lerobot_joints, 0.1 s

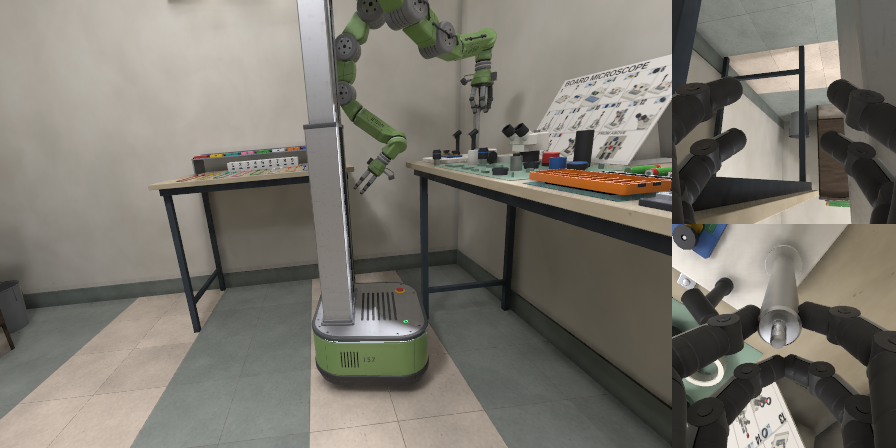R joints -44 48 4 49 134 129 129, 502 206 1017, -1 -1 -100, 66 75 -1, 18, tips 17 -19 146, 18 15 146, -18 4 145, -18 -5 145. L joints -9 -42 20 74 143 115 -126, -11 205 731, -67 8 -74, -11 -99 0, 50, tips 18 33 147, 18 -33 147, -18 -33 147, -18 33 147. Torso joints 843. Base. Camera 47 -1208 943, -13 96 -26, 99 11 -8
{"right_j1.pos": -43.8, "right_j2.pos": 48.0, "right_j3.pos": 4.4, "right_j4.pos": 49.5, "right_j5.pos": 133.7, "right_j6.pos": 128.7, "right_j7.pos": 128.9, "right_grip.pos": 14, "right_thumb_x.pos": 17.4, "right_thumb_y.pos": -18.9, "right_thumb_z.pos": 145.7, "right_index_x.pos": 18.4, "right_index_y.pos": 14.7, "right_index_z.pos": 145.9, "right_middle_x.pos": -18.4, "right_middle_y.pos": 4.5, "right_middle_z.pos": 145.0, "right_ring_x.pos": -18.4, "right_ring_y.pos": -4.7, "right_ring_z.pos": 144.9, "left_j1.pos": -9.1, "left_j2.pos": -41.9, "left_j3.pos": 20.2, "left_j4.pos": 73.5, "left_j5.pos": 143.4, "left_j6.pos": 115.3, "left_j7.pos": -125.9, "left_grip.pos": 39, "left_thumb_x.pos": 18.4, "left_thumb_y.pos": 33.0, "left_thumb_z.pos": 146.5, "left_index_x.pos": 18.4, "left_index_y.pos": -32.8, "left_index_z.pos": 146.9, "left_middle_x.pos": -18.4, "left_middle_y.pos": -32.8, "left_middle_z.pos": 146.9, "left_ring_x.pos": -18.4, "left_ring_y.pos": 32.8, "left_ring_z.pos": 146.9, "t1.pos": 842.5, "forward.pos": 0.0, "left.pos": 0.0, "turn_left.pos": 0.0}

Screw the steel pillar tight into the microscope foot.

{"right_j1.pos": -43.8, "right_j2.pos": 48.1, "right_j3.pos": 4.4, "right_j4.pos": 49.4, "right_j5.pos": 133.7, "right_j6.pos": 128.6, "right_j7.pos": 129.2, "right_grip.pos": 2, "right_thumb_x.pos": 17.4, "right_thumb_y.pos": -19.9, "right_thumb_z.pos": 145.7, "right_index_x.pos": 18.4, "right_index_y.pos": 13.7, "right_index_z.pos": 145.9, "right_middle_x.pos": -18.4, "right_middle_y.pos": 7.5, "right_middle_z.pos": 144.7, "right_ring_x.pos": -18.4, "right_ring_y.pos": -7.6, "right_ring_z.pos": 144.5, "left_j1.pos": -8.9, "left_j2.pos": -41.9, "left_j3.pos": 20.2, "left_j4.pos": 73.5, "left_j5.pos": 143.4, "left_j6.pos": 115.3, "left_j7.pos": -126.0, "left_grip.pos": 40, "left_thumb_x.pos": 18.4, "left_thumb_y.pos": 32.9, "left_thumb_z.pos": 146.5, "left_index_x.pos": 18.4, "left_index_y.pos": -33.1, "left_index_z.pos": 147.0, "left_middle_x.pos": -18.4, "left_middle_y.pos": -33.1, "left_middle_z.pos": 147.0, "left_ring_x.pos": -18.4, "left_ring_y.pos": 33.1, "left_ring_z.pos": 147.0, "t1.pos": 842.5, "forward.pos": -0.1, "left.pos": -0.1, "turn_left.pos": 0.0}
